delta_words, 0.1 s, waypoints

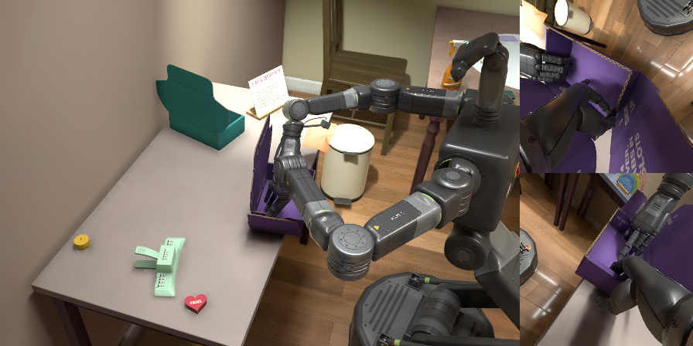R 120 1042 1232, 0 100 3, -21 3 -98, 35, tips 15 22 124, 21 72 125, 4 73 125, -12 72 121, -28 73 109. L 39 1023 1025, -54 81 -24, -36 -48 -80, 52, tips 20 -36 124, 20 -50 123, -1 -156 99, -13 -107 121, -28 -104 102. Base. Camera 1861, 1 64 77, 100 -2 0

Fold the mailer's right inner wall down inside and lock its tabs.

R left 1 tipaway 0 close 3t500501500i501498500m500497500r500499500l500500500 L right 1 down 14 near 5 tipnear 5 cw 1 close 14t497486495i500510495m514510511r500500500l499500500 B500500499
